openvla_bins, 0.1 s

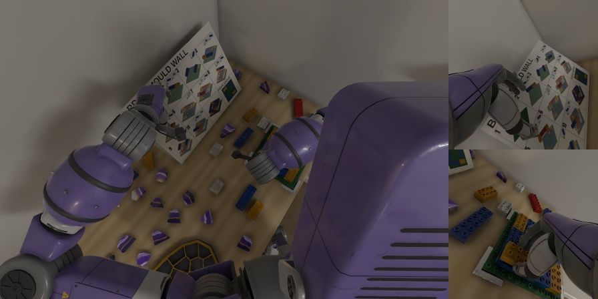R 150 28 748, 2 35 94, 59 -76 28, 25, tips 15 26 124, 24 65 125, 7 66 125, -10 43 56. L -160 -109 569, 0 10 100, 10 99 -10, 71, tips 15 -4 124, 24 -90 125, 6 -90 126, -10 -40 66. Base. Camera 769, -2 -35 -94

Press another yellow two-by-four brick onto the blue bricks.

128 129 129 128 129 128 28 128 128 128 128 128 128 128 128 128 128 128 128 128 128 128 128 128 128 189 128 128 128 128 128 128 128 128 128 128 128 128 128 128 128
